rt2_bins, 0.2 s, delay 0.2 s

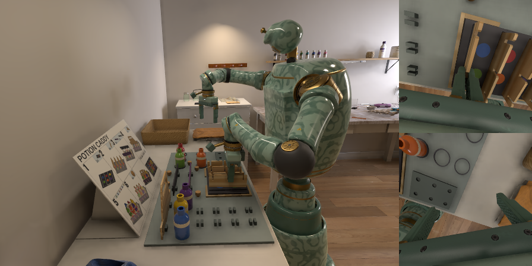R 414 -214 205, 0 0 -100, 57 -82 0, 110. L 352 205 73, 4 0 -100, -1 -100 0, 4. Base. Camera 470 970 496, -1 -95 -30, -100 1 -3

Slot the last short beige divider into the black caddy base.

0 128 128 128 128 128 128 0 127 128 127 128 128 128 254 128 128 128
